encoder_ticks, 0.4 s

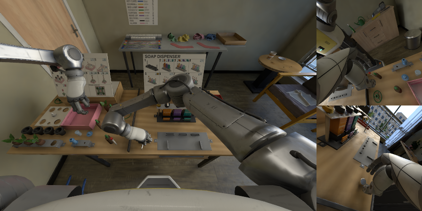R joints 84 -4 -99 74 -89 101 11, 380 100 65, 0 0 -100, -11 -99 0, 45, tips 14 21 134, 26 82 135, 7 81 135, -11 43 72. L joints 101 77 -122 94 -48 90 30, 465 370 272, 0 0 -100, 98 20 0, 41, tips 14 -22 134, 26 -79 136, 6 -79 135, -11 -43 71. Torso joints 790. Base. Head 0 50. Camera 133 4 684, 64 0 -77, 0 -100 0
2999,2008,924,2891,1039,3199,2177,45,14,21,134,26,82,135,7,81,135,-11,43,72,3195,2918,660,3117,1503,3074,2393,41,14,-22,134,26,-79,136,6,-79,135,-11,-43,71,790,0,0,2048,2049,2617

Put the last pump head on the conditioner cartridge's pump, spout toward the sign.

2956,1997,934,2866,993,3212,2167,35,15,26,134,26,78,135,7,76,135,-11,43,71,3196,2919,660,3117,1503,3075,2393,41,14,-21,134,26,-79,136,6,-79,135,-11,-43,71,789,0,0,2048,2050,2617
